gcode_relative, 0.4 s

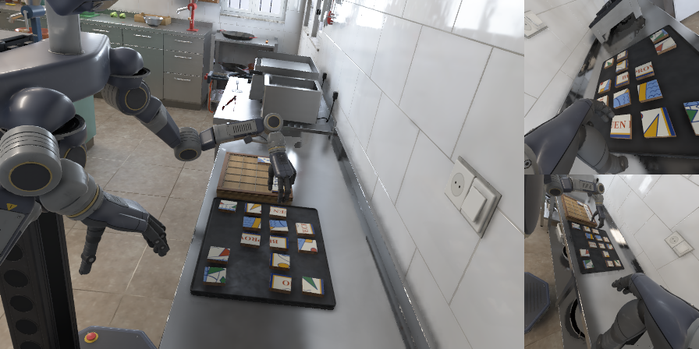R 243 -318 274, 0 0 -100, 74 67 0, 96, tips 15 -12 123, 21 106 124, 4 106 125, -13 107 122, -28 104 102. L 543 319 66, 1 -2 -100, -44 90 -3, 72, tips 15 -3 124, 24 -90 125, 7 -91 125, -10 -40 66, -21 -39 60. Base. Camera 434 -831 715, 4 89 -45, 99 2 12

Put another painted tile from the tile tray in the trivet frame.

T1 G91 G1 X0.0 Y-0.4 Z-0.1
T2 G91 G1 X9.4 Y-83.8 Z-13.4 A1.4 B0.6 C-15.3 S72.1
